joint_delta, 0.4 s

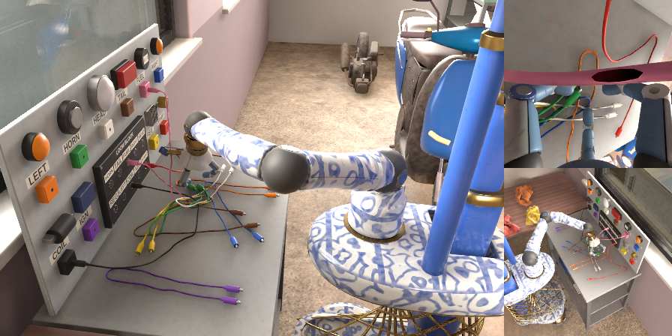R joints -49 71 -87 101 63 56 64, 581 -120 46, 21 -44 -87, -40 -85 33, 46, tips 0 -31 133, 27 15 133, -27 16 133. Torso joints 420. Base. Camera 264 972 742, 11 -85 -51, -99 -13 1

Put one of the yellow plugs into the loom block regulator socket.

R503507514504510486498501t500500500i500500500m500499501 B500500500
